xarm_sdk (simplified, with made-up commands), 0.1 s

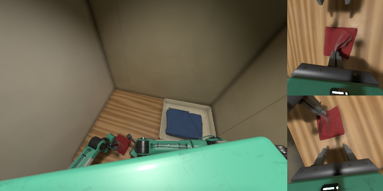R 317 31 72, 23 29 -93, 79 -61 0, 60. L 383 160 51, 25 -34 -91, -73 55 -41, 2. Base. Head -9 52. Camera 127 -10 906, 61 -9 -79, -15 -99 0
right.set_servo_cartesian([316.6, 31.2, 71.7, -180.0, -21.7, 52.2])
right.set_gripper_position(461)
left.set_servo_cartesian([382.9, 160.1, 50.9, -155.8, -6.5, -130.3])
left.set_gripper_position(19)
base.move(0.0, 0.0, 0.0)
head.move(-8.6, 51.7)

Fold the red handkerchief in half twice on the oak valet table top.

right.set_servo_cartesian([316.8, 30.9, 71.7, -179.9, -21.7, 52.2])
left.set_servo_cartesian([396.1, 150.7, 55.8, -152.1, -6.2, -130.7])
left.set_gripper_position(32)
head.move(-8.5, 51.8)
